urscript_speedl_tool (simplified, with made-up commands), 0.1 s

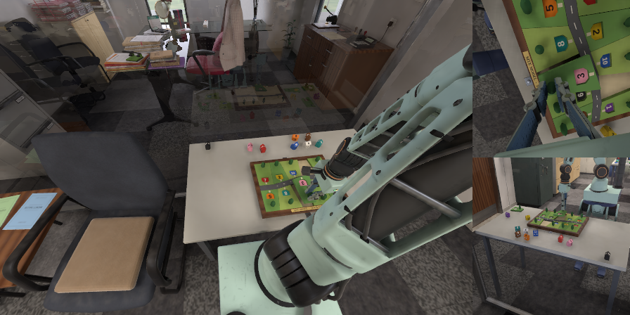R 300 599 306, -2 100 10, -12 -10 99, 18. Base. Camera 1411, 0 77 64, 100 0 0

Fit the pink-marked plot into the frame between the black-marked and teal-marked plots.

speedl(in_tool([0.000, 0.000, 0.000, 0.00, 0.00, 0.00]), a=5)
rq_move(237)
set_base([0.000, 0.000, 0.00])
